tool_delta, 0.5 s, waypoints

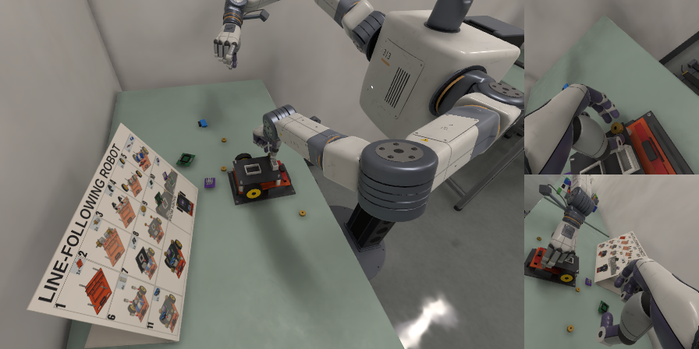R -84 400 838, -4 94 -34, -12 -34 -93, 27, tips 17 18 106, 16 76 107, 6 44 74, -10 40 66, -22 39 59. L 51 571 626, 0 100 -1, 24 -1 -97, 25, tips 15 -27 124, 24 -67 125, 6 -67 125, -10 -40 66, -21 -39 60. Base. Camera 657, 3 73 68, 100 -4 0

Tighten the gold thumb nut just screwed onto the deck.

R500500501t500500500i500500500m500500500r500500500l501500500 L502501500500501429499t500501500i500500499m500499500r500500500l500500499 B500500500
